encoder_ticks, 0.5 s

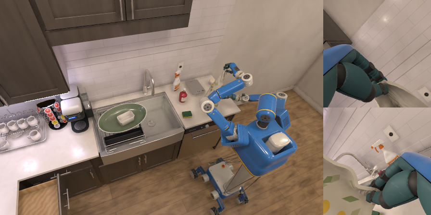R joints 56 72 -66 127 141 11 25, 510 -8 1157, -7 99 -8, 100 7 0, 0, tips 15 38 125, 22 50 125, 5 48 125. L joints 117 65 -43 111 60 -104 64, 481 118 1551, 69 4 -73, -72 -5 -69, 0, tips 16 -38 124, 22 -53 126, 6 -52 126. Torso joints 655. Base. Camera -391 1103 2475, 57 -30 -77, -39 -92 7
2682,2865,1292,3490,3656,2174,2331,0,15,38,125,22,50,125,5,48,125,3383,2785,1555,3312,2726,866,2771,0,16,-38,124,22,-53,126,6,-52,126,655,0,0,2048

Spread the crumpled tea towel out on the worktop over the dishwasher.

2472,2831,1651,3357,3627,1694,2294,0,20,77,103,17,22,110,5,35,118,3350,2800,1575,3319,2766,875,2774,0,20,-76,103,18,-24,111,5,-38,118,655,0,0,2048
